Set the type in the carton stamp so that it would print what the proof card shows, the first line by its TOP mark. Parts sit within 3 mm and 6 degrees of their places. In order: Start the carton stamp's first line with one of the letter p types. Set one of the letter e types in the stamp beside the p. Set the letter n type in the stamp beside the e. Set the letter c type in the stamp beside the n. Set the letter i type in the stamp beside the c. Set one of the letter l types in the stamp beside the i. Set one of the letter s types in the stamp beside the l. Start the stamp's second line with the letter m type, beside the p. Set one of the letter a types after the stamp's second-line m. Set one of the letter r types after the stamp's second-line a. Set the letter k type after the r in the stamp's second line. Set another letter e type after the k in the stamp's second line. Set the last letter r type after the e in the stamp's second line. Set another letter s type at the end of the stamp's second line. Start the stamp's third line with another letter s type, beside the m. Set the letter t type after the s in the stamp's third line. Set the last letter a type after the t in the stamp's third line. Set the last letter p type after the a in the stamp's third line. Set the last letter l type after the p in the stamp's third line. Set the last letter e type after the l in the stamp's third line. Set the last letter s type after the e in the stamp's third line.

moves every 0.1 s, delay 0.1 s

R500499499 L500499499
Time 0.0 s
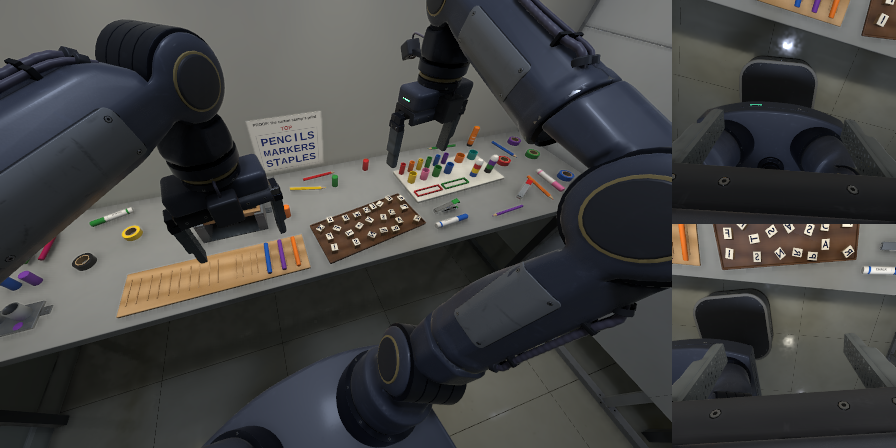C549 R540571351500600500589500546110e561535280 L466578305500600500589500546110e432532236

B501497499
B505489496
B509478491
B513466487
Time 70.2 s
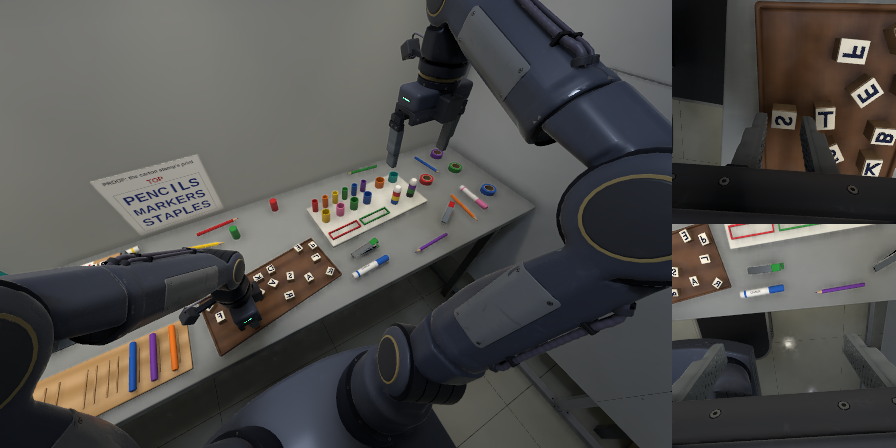C549 R540571352500600500589500546110e561535280 L450656304500600500446500584031e445536256

L500505499
hold
hold
hold
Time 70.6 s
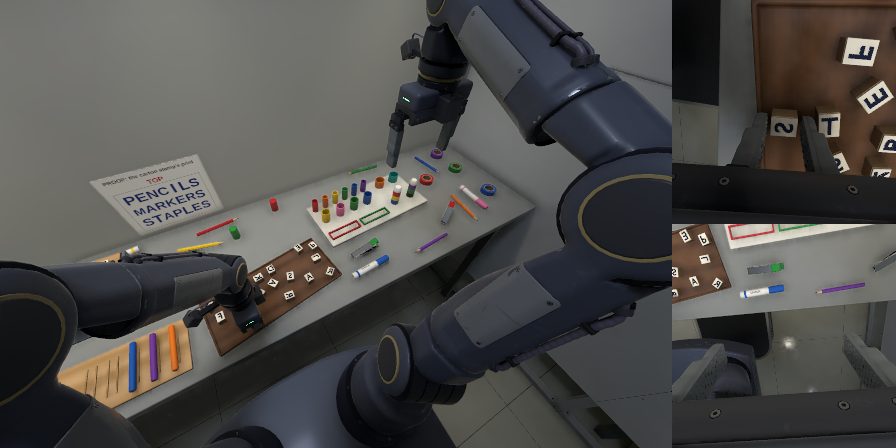C549 R540571352500600500589500546110e561535280 L450658304500600500446500584031e445537257

L499500498500500500469
hold
L500499499
hold
hold
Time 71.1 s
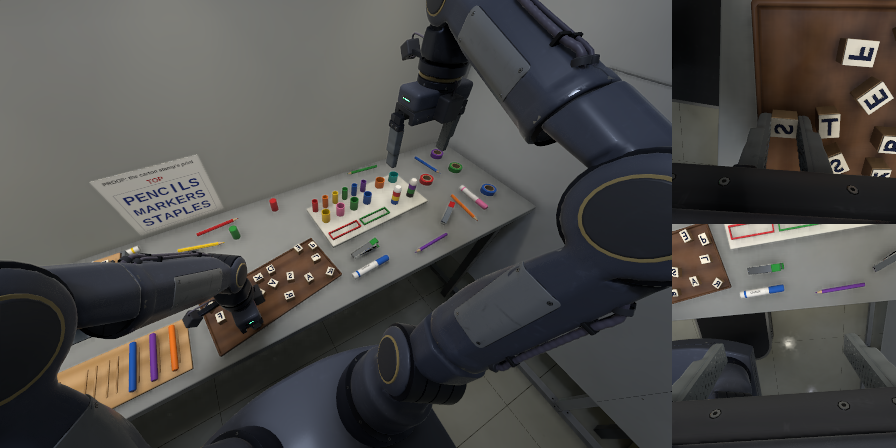C549 R540571352500600500589500546110e561535280 L450658304500600500446500584023e445537257

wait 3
L500493499
L498485499
L493473499
L485465500
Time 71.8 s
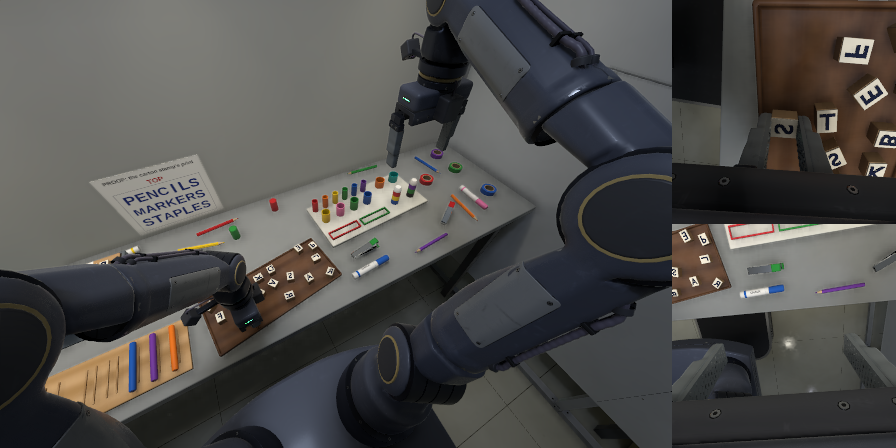C549 R540571351500600500589500546110e561535280 L449654304500600500446500584023e443535252

L469464501
L454470502
L446476503
L444480504500501501500
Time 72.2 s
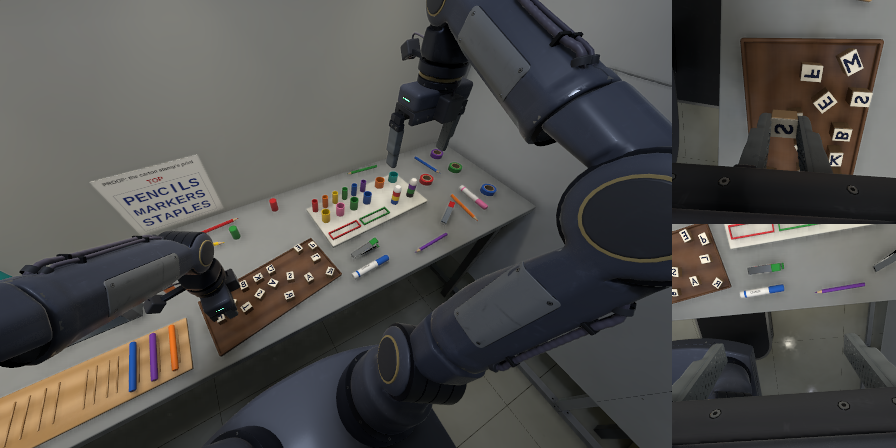C549 R540571352500600500589500546110e561535280 L434640305501600500446500584023e434533242

L444484504
L442486504500501501500
L443488503500502500500
L443489503
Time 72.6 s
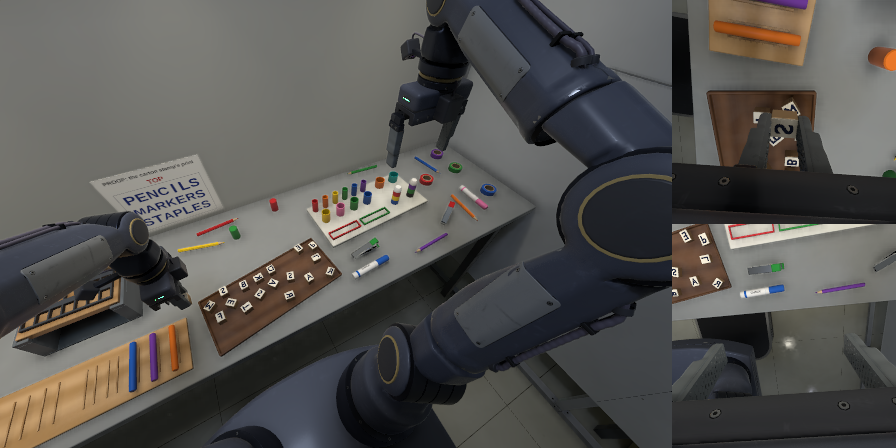C549 R540571352500600500589500546110e561535280 L410633307500600500448500585023e427534242

L441490504
L441491504500501501500
L442493503500502501500
L442494503
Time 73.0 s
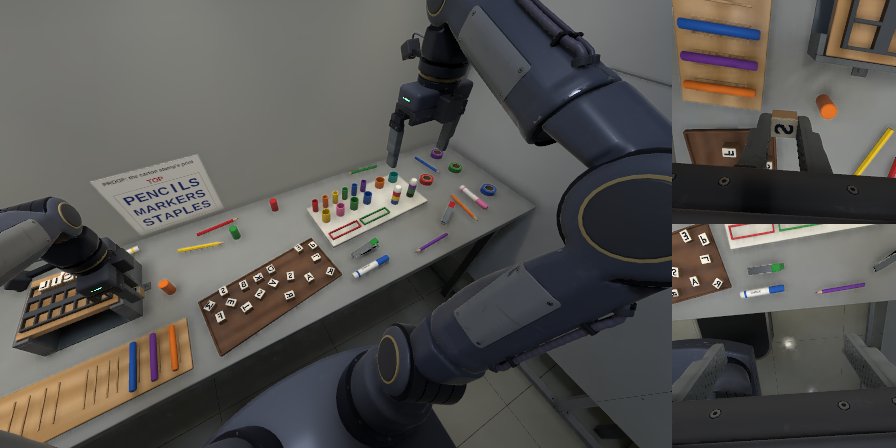C549 R540571351500600500589500546110e561535280 L385629309500600500449501586023e420538249

L442495504501501500500
L441495504501502500500
L441496504
L441497504500501501500
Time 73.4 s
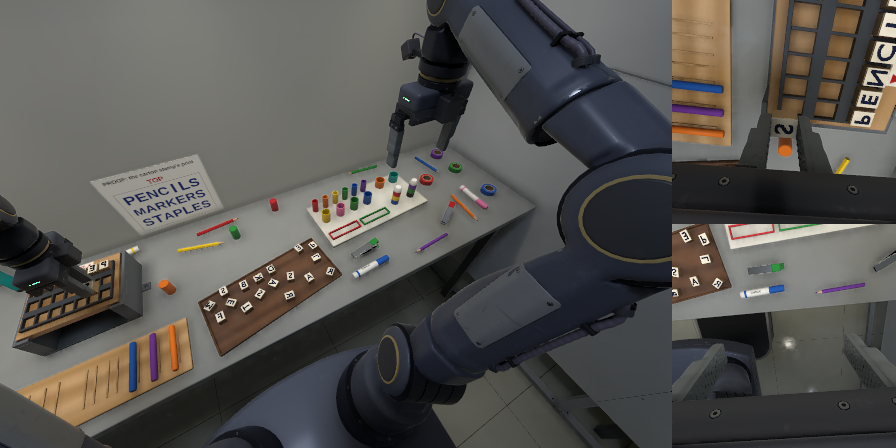C549 R540571351500600500589500546110e561535280 L359627310501600500452500588023e410546258

L442499504500501501500
L443501504
L448504503
L458505503501501501500
